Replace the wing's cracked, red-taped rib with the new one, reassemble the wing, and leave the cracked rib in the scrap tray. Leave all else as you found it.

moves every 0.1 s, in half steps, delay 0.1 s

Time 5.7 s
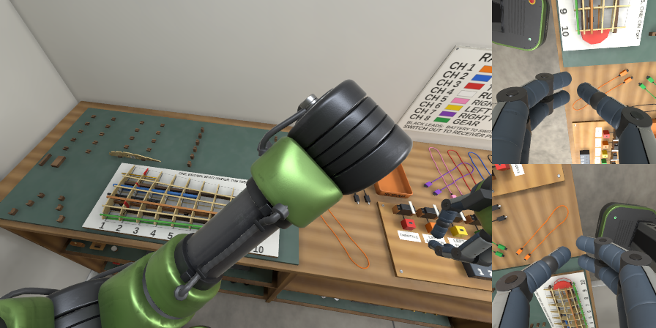C551 R587588286499600500477500403006t500488645i512511646m488511646e543579208 L527588304499600500529500596006t500512645i512489646m488489646e458577250

hold
B500505501
B500513502
L494498499500500500500 B501523503
B501532504
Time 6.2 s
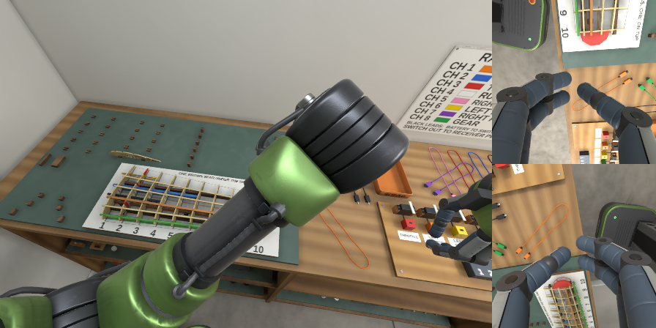C551 R585589287499600500477500403006t500488645i512511646m488511646e539579211 L525588305499600501528500596006t500512645i512489646m488489646e453577253

B501540505
B500547506
B501554507
L497498497 B501559508
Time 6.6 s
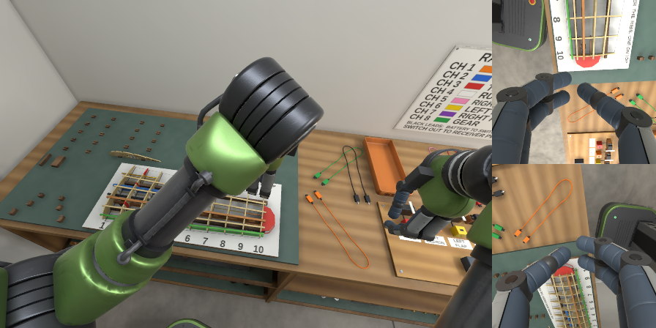C551 R565588297499600500479500402006t500488645i512511646m488511646e520579220 L505588314499600500527500596006t500512645i512489646m488489646e434577261

B501563509
B500566509
B501569509
R496498498 B501569509
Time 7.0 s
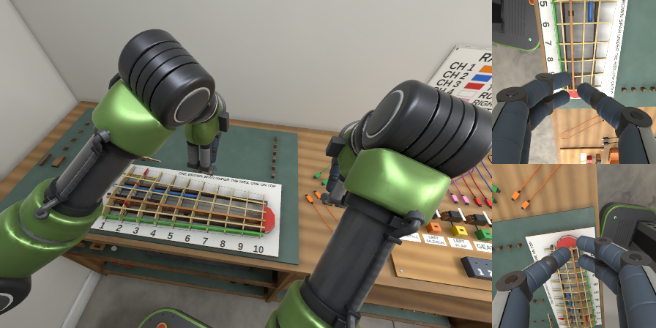C551 R537588311499600500481500402006t500488645i512511646m488511646e493579234 L477588327499600500524500597006t500512645i512489646m488489646e406577272

B501568509
B501566509
B501563509
B501558508
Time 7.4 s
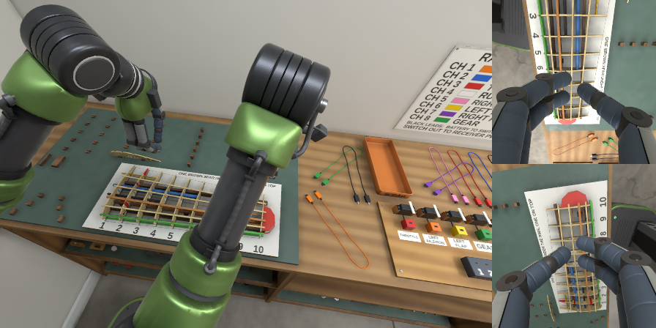C551 R507588326499600500484500401006t500488645i512511646m488511646e466579247 L446588340499600500522500598006t500512645i512489646m488489646e378577282

B501553507
B501546506
B500539505
B500530504
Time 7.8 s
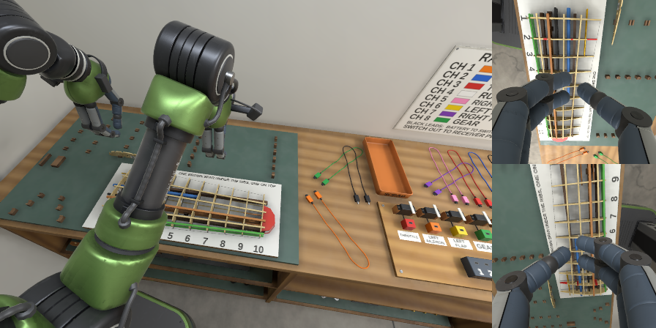C551 R484588336499600500486500401006t500488645i512511646m488511646e446579255 L422588349499600500520500598006t500512645i512489646m488489646e357577289

B500521503
B501512502
hold
hold
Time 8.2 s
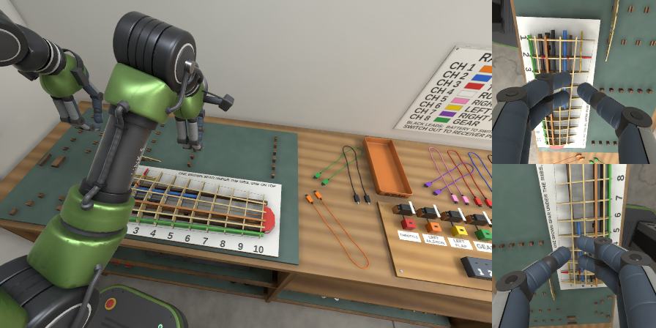C551 R475588340499600500487500401006t500488645i512511646m488511646e440579258 L414588352499600500519500598006t500512645i512489646m488489646e351577292

hold
hold
hold
hold
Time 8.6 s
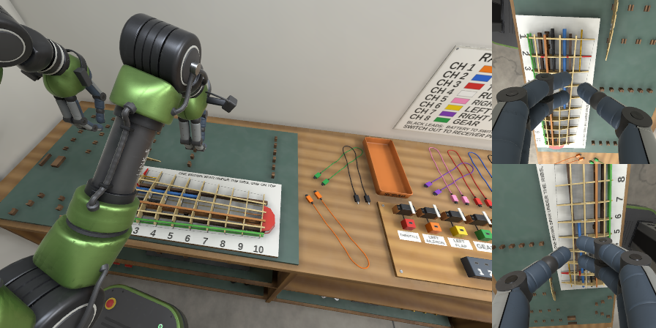C551 R477589339499600500487500401006t500488645i512511646m488511646e441579258 L415588351499600500519500598006t500512645i512489646m488489646e352577291

hold
hold
hold
hold
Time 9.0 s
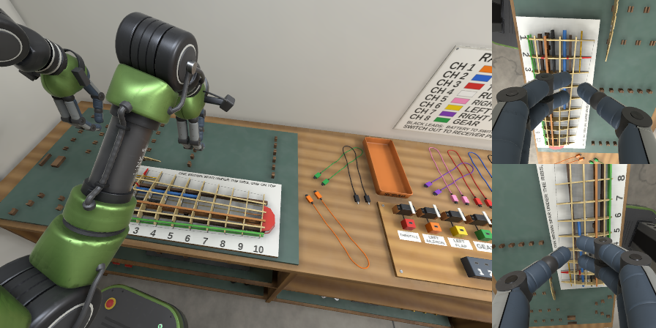C551 R476588340499600500487500401006t500488645i512511646m488511646e440579258 L414588352499600500519500598006t500512645i512489646m488489646e351577291

R499502498 L499504498
R497512497e501514502 L497512497e501514502
R496526498e501528502 L496526498e501528502
R496540498e501544502 L496540498e501542502
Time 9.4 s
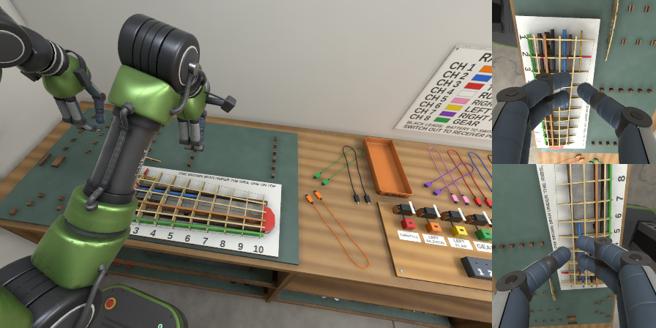C551 R476590339499600500487500401006t500488645i512511646m488511646e440581258 L415589351499600500519500598006t500512645i512489646m488489646e351578291

R497550500e500550500 L497552500e500550500
R499562498e497554497 L499564498e496554498
R499562498e497554497 L499562498e497554500
R497556497e499554498 L499556498e500554500
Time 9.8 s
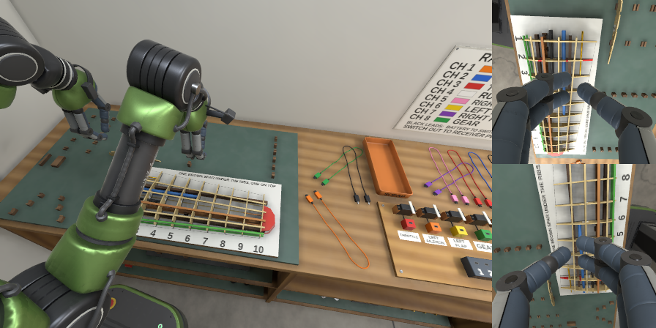C551 R476599340499600500487500401006t500488645i512511646m488511646e440590257 L414598352499600500519500598006t500512645i512489646m488489646e351587291

R499552498e501554502 L499552498e501554502
R499552498e501554502 L497552497e501554502
R499554498e501554502 L499554498e501554502
R497554500e501554502 L499554498e500554500
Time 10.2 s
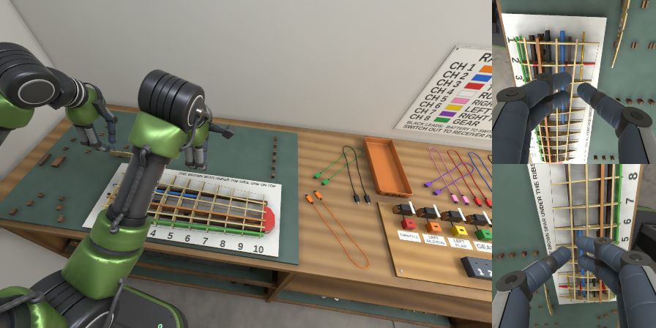C551 R476608339499600500487500401006t500488645i512511646m488511646e440599257 L415608351499600500519500598006t500512645i512489646m488489646e351596291

R496550498e501554502 L497552500e501554502
R497550497e501554502 L496550498e501554502
R499552498e501554502 L496554498e501554502
R499554498e501554502 L499554498e501554502
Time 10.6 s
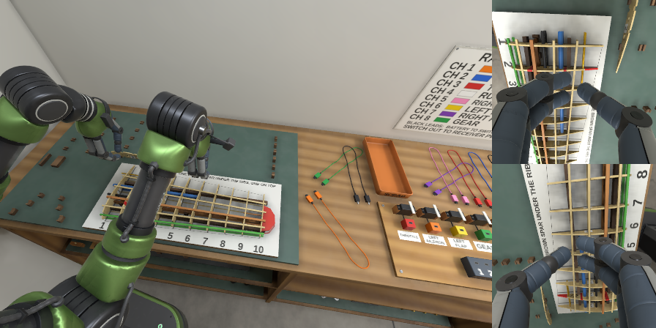C551 R476617339499600500487500401006t500488645i512511646m488511646e440608257 L414617352499600500519500598006t500512645i512489646m488489646e351605291

R499554498e501554502 L499554498e501554502
R499552498e501554502 L499552498e501554502
R499552498e501554502 L499552498e501554502
R497550500e501554502 L499550498e501554502
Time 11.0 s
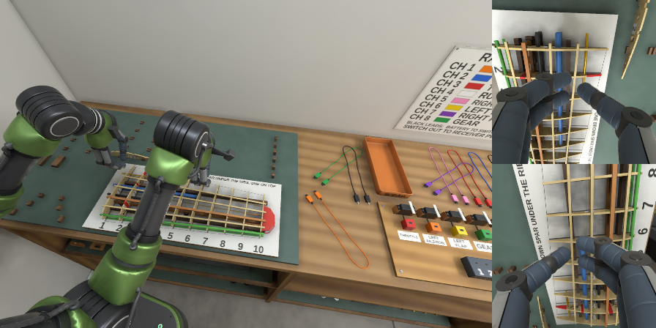C551 R476627339499600500487500401006t500488645i512511646m488511646e440617257 L415626352499600500519500598006t500512645i512489646m488489646e351614291

R497548500e501552504 L499548498e503552503
R497540500e503552507 L499540498e505550503
R499528498e503540507 L499528498e505540503
hold
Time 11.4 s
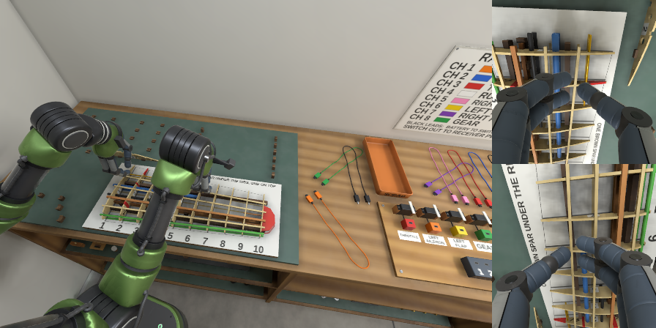C551 R476635340499600500487500401006t500488645i512511646m488511646e440626258 L415634352499600500519500598006t500512645i512489646m488489646e351623291

hold
R497500497 L496500498
hold
hold
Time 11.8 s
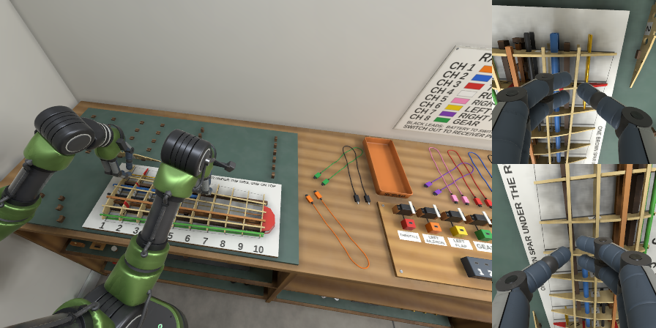C551 R476636339499600500487500401006t500488645i512511646m488511646e441627258 L415635352499600500519500598006t500512645i512489646m488489646e352624291

hold
L499502498
R498504501 L498506501
R497510503 L498514501
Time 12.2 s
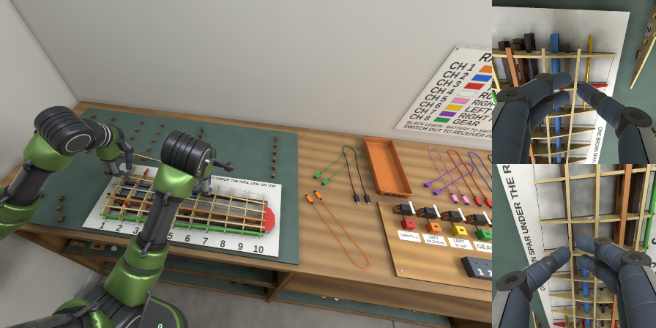C551 R476636340499600500487500401006t500488645i512511646m488511646e441627258 L415635352499600500519500598006t500512645i512489646m488489646e351624291

R498518504 L498522504
R498526504 L498528504
R498528504 L500530503
R497528503 L498526501
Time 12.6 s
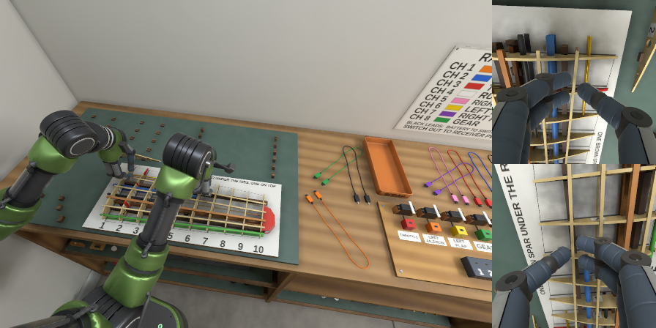C551 R476640340499600500487500401006t500488645i512511646m488511646e440627257 L415639352499600500519500598006t500512645i512489646m488489646e350624291

R498518501 L499516498
hold
R499502498
hold
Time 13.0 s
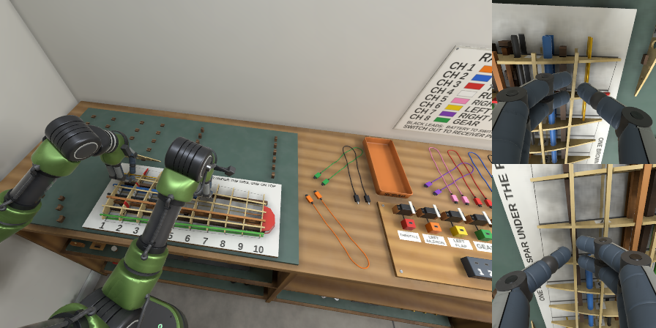C551 R476642341499600500487500401006t500488645i512511646m488511646e439627256 L415642352499600500519500598006t500512645i512489646m488489646e349625290

L499500498
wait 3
L498500501
R498498501
hold
hold
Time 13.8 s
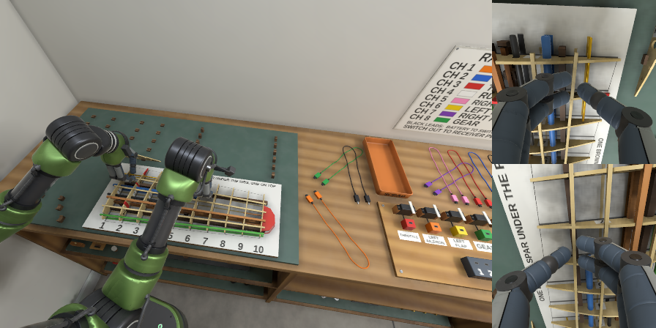C551 R476642341499600500487500401006t500488645i512511646m488511646e439627256 L415642353499600500519500598006t500512645i512489646m488489646e349625290

R499500498
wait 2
R497506497 L497506497
R496514495503502500500 L495512497
R496518495 L495518497
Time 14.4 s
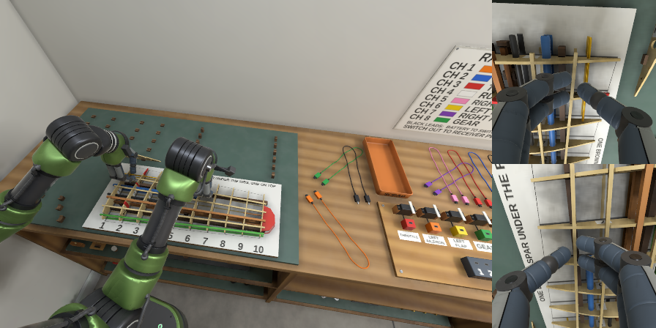C551 R476643341499600500487500401006t500488645i512511646m488511646e439627255 L415642353499600500519500598006t500512645i512489646m488489646e349625290

R497518497 L496518498
R499514498 L499514498
R499510498 L499510498
R499506498 L499506498
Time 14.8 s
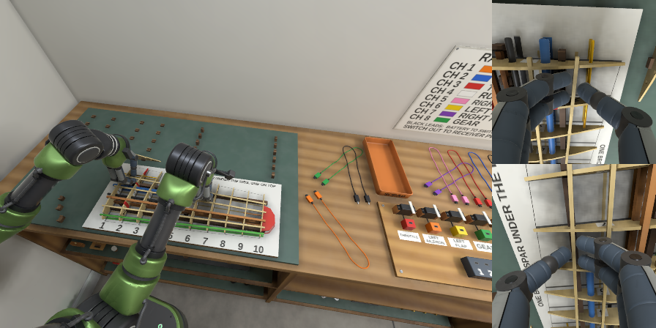C551 R476646341499600501486501401006t500488645i512511646m488511646e438628254 L414645353499600500519500598006t500512645i512489646m488489646e348625289

hold
hold
hold
hold
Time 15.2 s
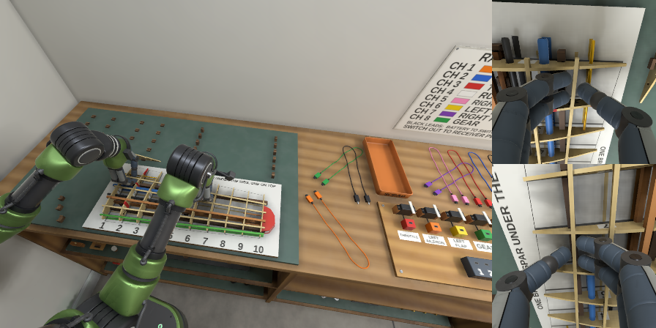C551 R476646341499600501486501401006t500488645i512511646m488511646e438628254 L414646353499600500519500598006t500512645i512489646m488489646e348625289

Rt500504500i500496500m500497500 Lt500496500i500504500m500504500
Rt500505500m500496500 Lt500495500i500505500m500505500
Rt500505500i500495500m500496500 Lt500495500
Rt500500499i500500499m500495500 Lt500499500i500501500m500501500
Rt500503498i500497499m500498499 Lt500496498i500503499m500502499
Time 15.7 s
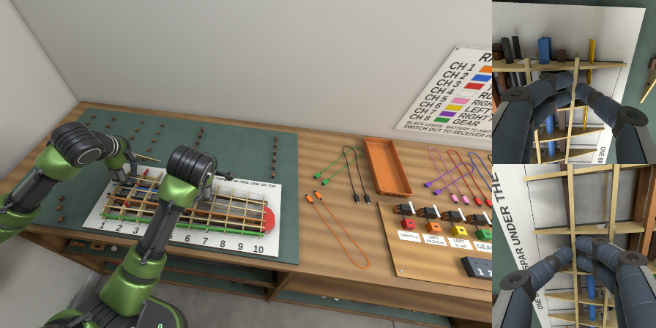C551 R476646341499600501486501401002t500490646i512509647m488508647e438628254 L414646353499600500519500598001t500510646i512491647m488491647e348625289

Rt500505497i500496498m500497498 Lt500495497i500503498m500503498
R497500500497500500500m500498498 Lt500494497i500505498m500505498
R497500500493500501500 L499500498494500502500t500495498
R497498500488500502500t500504499 L499498498490500503500
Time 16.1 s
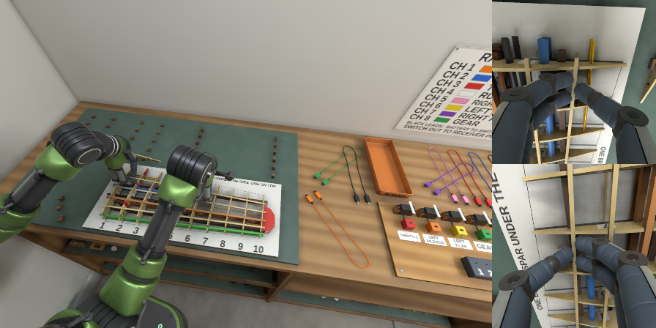C551 R476647341499600500486499401001t500491645i512509647m488508646e438628254 L414646352499600499519501598000t500509645i512491647m488492647e348625289

L500496500488500502500
R500494500494500502500
R499492498 L499494498
R499492498 L499494498500500500500
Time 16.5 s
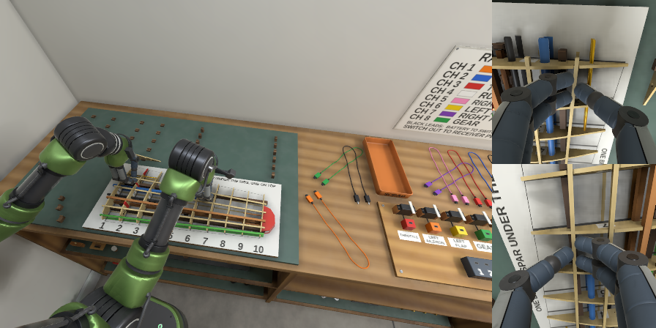C551 R476646341497600495486495401001t500491645i512509647m488508646e440627257 L414646353498600494519506598000t500509645i512492647m488492647e349625291

R497494497 L497494500
hold
hold
L499498498
hold
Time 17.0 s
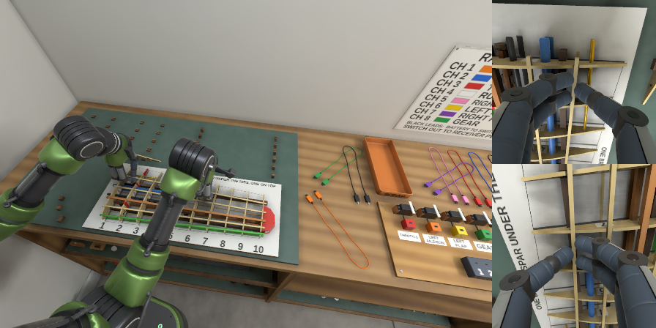C551 R476646341497600495486495401001t500491645i512509647m488508646e440627257 L414645353497600495519506598000t500509645i512492647m488492647e350624291

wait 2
R499492498 L499494498
R499486498 L499488498
R497476500 L499478498
R498468501 L498472501
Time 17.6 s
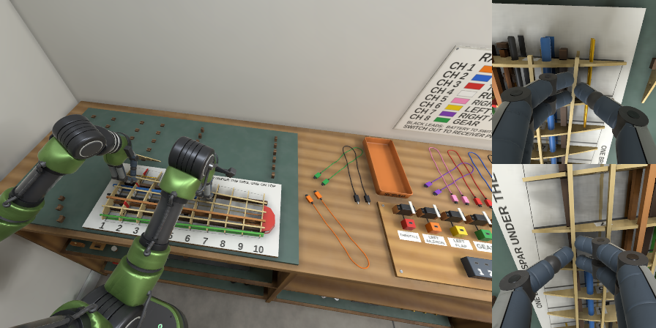C551 R476644341497600495486495401001t500491645i512509647m488508646e440627258 L414643353497600495519506598000t500509645i512492647m488492647e350624292

R504466517 L503470516
R510468538 L509472536500498500500
R518478570500498500500 L519482567
R527488599 L526490592500498500500
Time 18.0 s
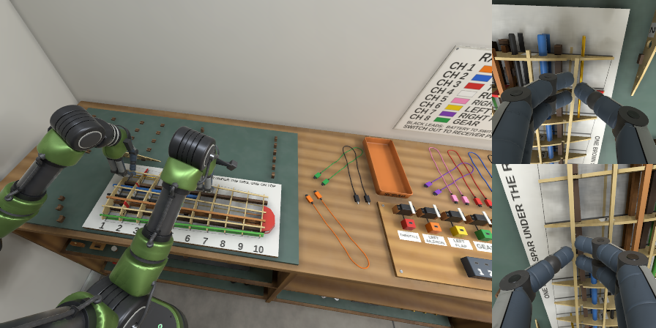C551 R478639346497600495486495401001t500491645i512509647m488508646e443625264 L416639358498600495518506598000t500509645i512492647m488492647e354622296

R532494618502496499500 L531496611500496500500
R534496627502496499500 L533498620
R535496629502496499500 L534498622502496499500
R535496629502496499500 L534496622
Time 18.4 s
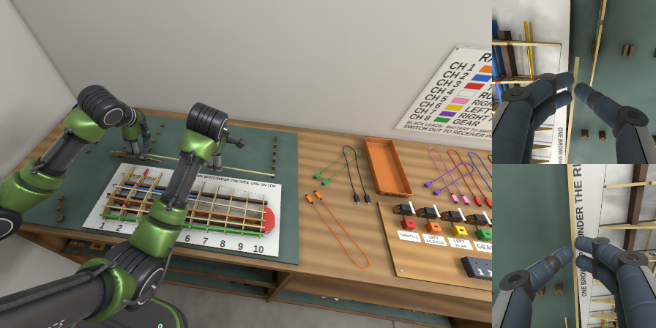C551 R484639367497600495488494401001t500491645i512509647m488508646e450617280 L422639377497600494516506598000t500509645i512492647m488492647e362615308

R535496629 L534496622502496499500
R533498630502496499500 L533496623
R533498630 L534498622500496497500
R532500626502496499500 L532500618
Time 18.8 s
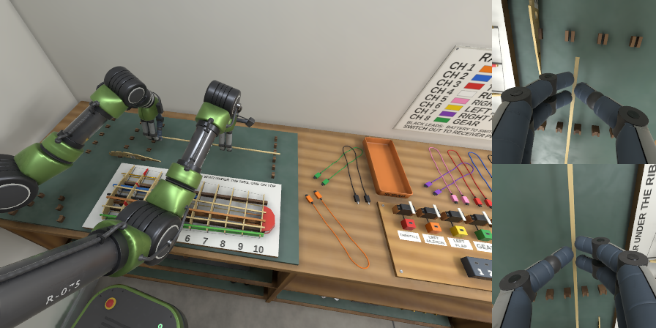C551 R490639389498600494490494401001t500491645i512509647m488508646e456603297 L428639398497600494514507599000t500509645i512492647m488492647e370602322

R528510604 L527512599503498497500
R522526578 L521526573503498497500
R511538545 L512538540
R502544519 L504542517
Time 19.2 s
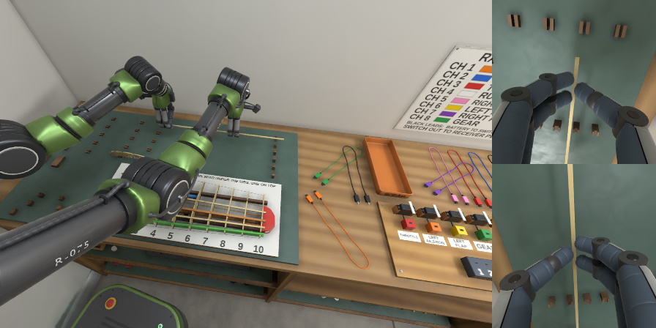C551 R495642404498600494491494401001t500491645i512509647m488508646e460588309 L433643412498600494513506599000t500509645i512492647m488492647e375590332

R498540504 L500540503
R497534497 L499532498
R497520497502500499500
L497508497
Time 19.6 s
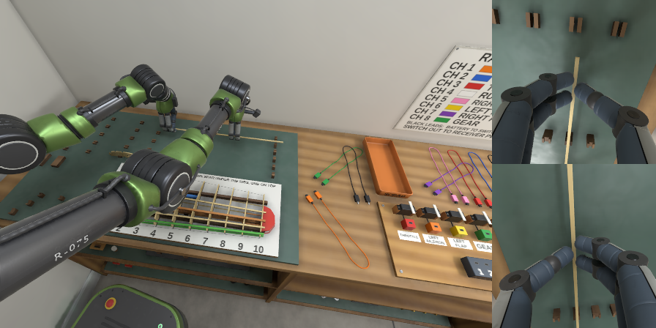C551 R495649405498600495491495401001t500491645i512509647m488508646e460587310 L433649413499600494513506599000t500509645i512492647m488492647e375589332

hold
hold
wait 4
R496496495
hold
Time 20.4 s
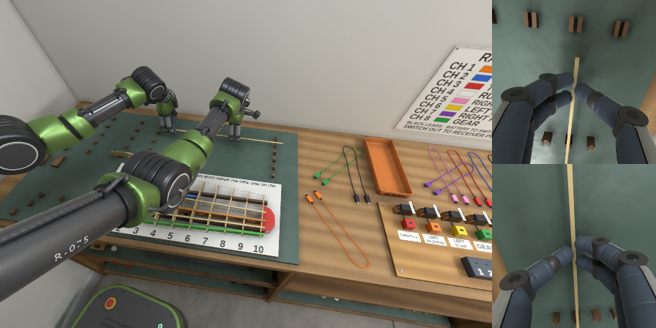C551 R495649405499600495491495401001t500491645i512509647m488508646e460588310 L433649413499600494513506599000t500509645i512492647m488492647e375589332

hold
hold
R497502500 L497500497
R497504500 L497504497
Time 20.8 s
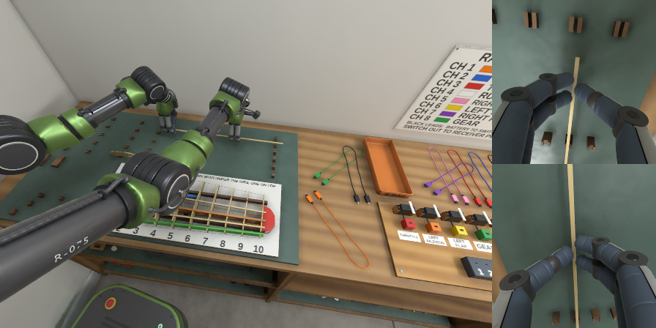C551 R495649405499600495491495401001t500491645i512509647m488508646e460588310 L433649413499600494513506599000t500509645i512492647m488492647e375589332

R497506500 L497506497
R497506497 L499506498
R497504497 L499504498
R497502497 L499504498
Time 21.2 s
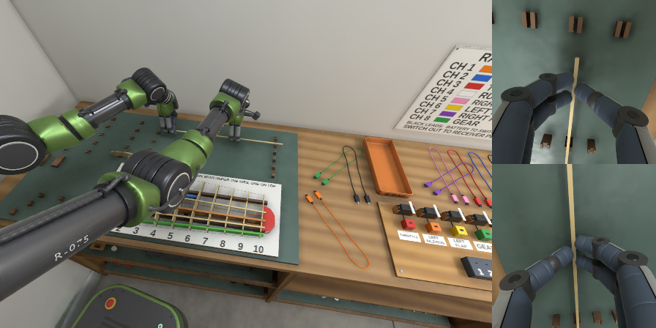C551 R495651405499600495491495401001t500491645i512509647m488508646e460587310 L433650413499600494513506599000t500509645i512492647m488492647e375589332

hold
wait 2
R497498497t500503499i500497499m500498500 Lt500497499i500504499m500503499
Rt500501500i500499500m500499500 Lt500499500i500501500m500501500
Rt500499500i500501500m500501500 Lt500501500i500499500m500499500
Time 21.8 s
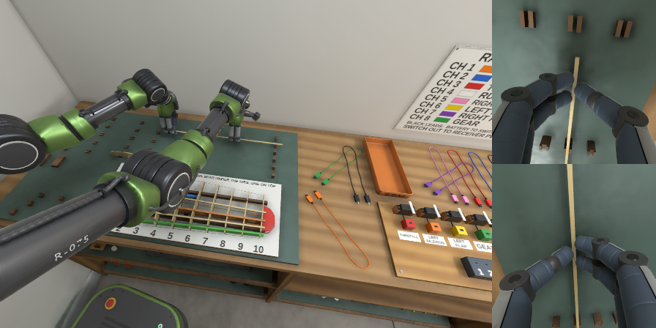C551 R495651405499600495491495401001t500491645i512509647m488508646e460587310 L433651413499600494513506599000t500509645i512492647m488492647e375589332

Rt500498500i500502500m500502500 Lt500502500i500498500m500498500
Rt500498500i500502500m500502500 Lt500503500i500497500m500497500
hold
Rt500499500
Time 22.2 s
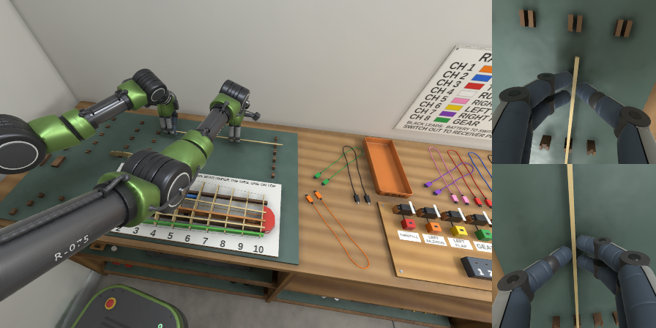C551 R495651405498600495492495400005t500488646i512511647m488510647e460587310 L433651413499600494513506599006t500512646i512489647m488489647e375589332

Rt500499500m500501500
R497496497 L496496498
R497490497 L496490498
R497482497 L496482498
R497470497 L497472497
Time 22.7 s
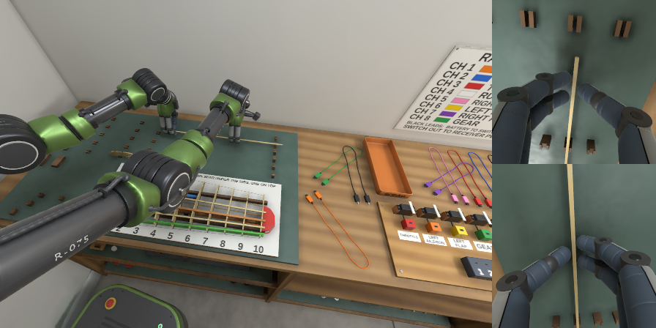C551 R495650405498600495492495400007t500488646i512511647m488511647e460587310 L433650413499600495513506599007t500513646i512488647m488488647e375589332

R497458497 L496460495
R495440491 L495442491
R495430478 L491430479
R491442441 L482444443
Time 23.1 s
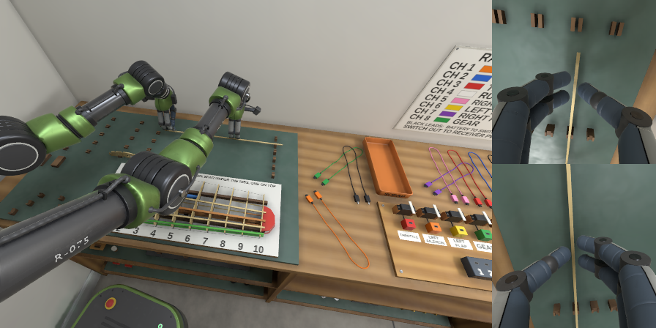C551 R495642404499600495492495400007t500488646i512511647m488511647e460589309 L433642412499600495513505599007t500513646i512488647m488488647e375591331

R489464401503502500500 L472466405503500500500
R485486368503504500500 L465486374
R485494355 L460494362504502502500
R483498352501504502500 L461498359
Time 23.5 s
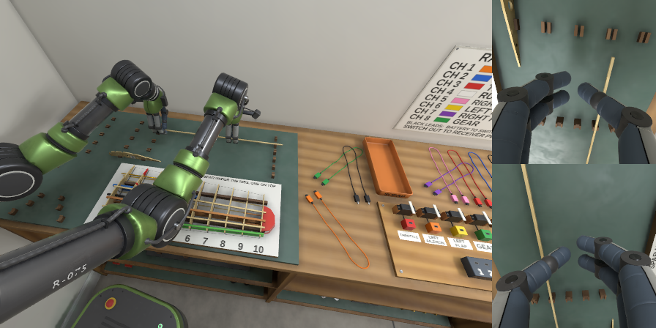C551 R493637386499600497490497401007t500488646i512511647m488511647e456606294 L428637395499600497513503599007t500513646i512488647m488488647e369606319

R484500353500504500500 L460500362501502502500
R484500356500506500500 L460502362501502502500
R484500356 L460502362501502502500
R485500355501504502500 L460500362501502502500
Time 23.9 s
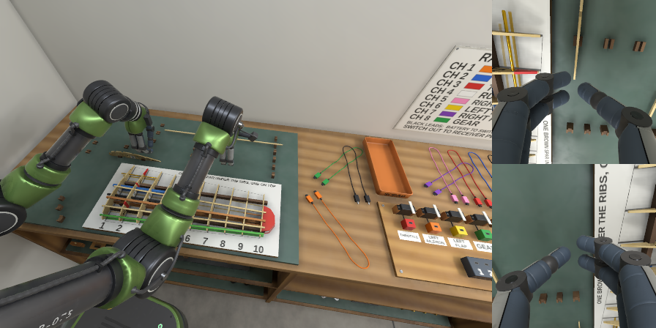C551 R490637362499600498487498401007t500488646i512511647m488511647e451618277 L421638372499600499515502599007t500513646i512488647m488488647e360617304

R485500355503504500500 L462500364501502502500
R485500368 L464500372
R487500382500504500500 L468500387501500502500
R488502406 L474502411
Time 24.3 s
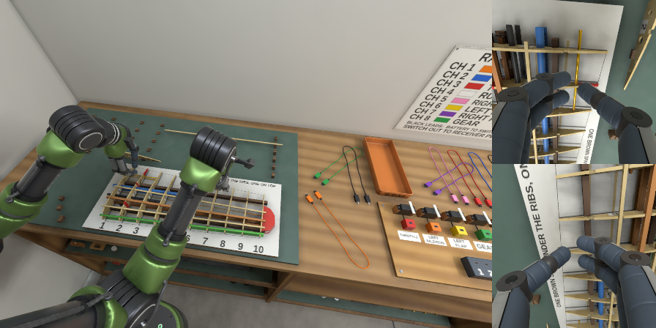C551 R488637339499600500485500401007t500488646i512511647m488511647e445626260 L415637351498600500515500599007t500513646i512488647m488488647e352624291

R492506429500502500500 L480504434500500500500
R495514455500502500500 L486508457
R497520474 L493512475500502500500
R497516487 L496510488
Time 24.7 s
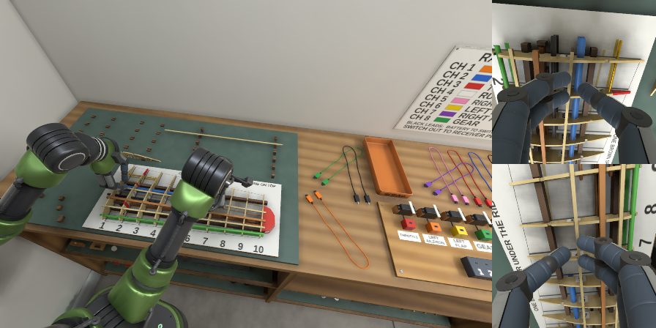C551 R487639330499600501484500401007t500488646i512511647m488511647e441628253 L413639342498600500515500599007t500513646i512488647m488488647e347626286

hold
hold
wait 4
R498498501
hold
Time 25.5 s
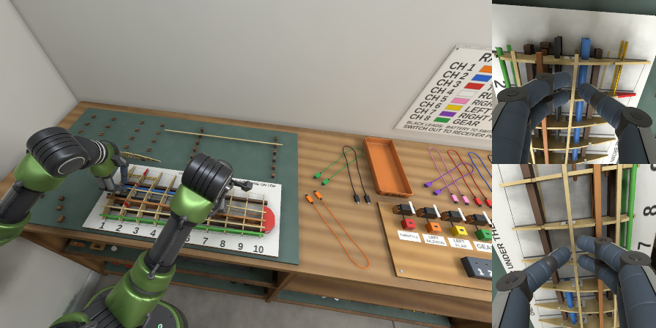C551 R487641330499600500484500401007t500488646i512511647m488511647e440628252 L413639342498600500516500599007t500513646i512488647m488488647e346626286

hold
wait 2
R497506497 L499506498
R497514497 L499514498
R497520497 L497520497
